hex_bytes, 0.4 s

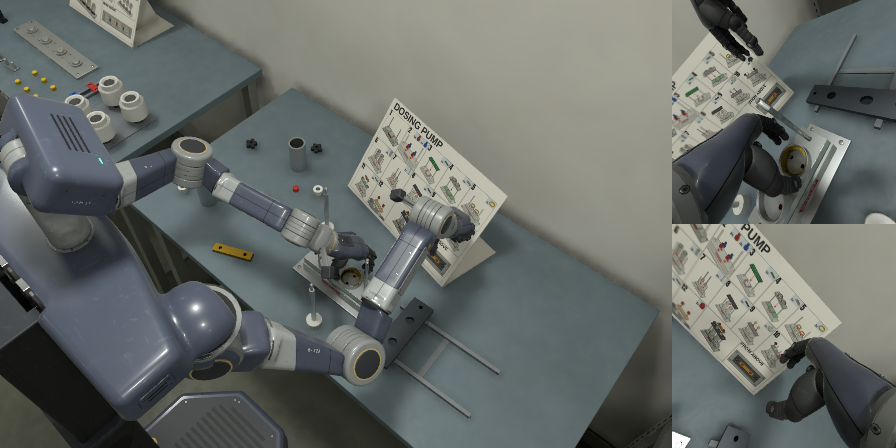R 244 1070 767, -1 100 -1, 68 1 74, 61, tips 15 9 125, 23 85 126, 6 85 125, -10 40 66, -22 39 60. L 33 1165 743, 0 100 1, -95 0 -31, 58, tips 15 -10 125, 24 -83 125, 6 -83 126, -10 -40 66, -22 -39 59. Base. Camera 2123, 0 79 61, 100 0 0

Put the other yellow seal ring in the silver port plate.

8008008008008008005BC8008008008008008008008008008008008008008008007FC7FB45C80080082664D800800800800800800800800800800800800800800800800800800
